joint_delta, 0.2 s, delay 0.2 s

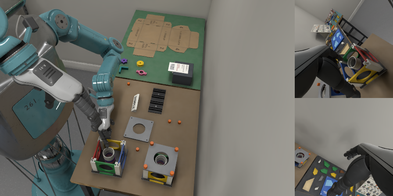R joints 120 31 -61 103 86 -115 68, 413 -138 592, 0 0 -100, 100 0 0, 96, tips 15 -12 123, 21 106 124, 4 106 125. L joints 33 41 -58 132 37 -67 -5, 342 72 149, 24 4 -97, -29 96 -3, 68, tips 15 11 123, 15 -101 125, 6 -44 74. Torso joints 389. Base. Camera 663 -356 997, -23 61 -76, 92 39 3

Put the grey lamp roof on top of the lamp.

L504588526464621581417473t500479490i500516492m500500500
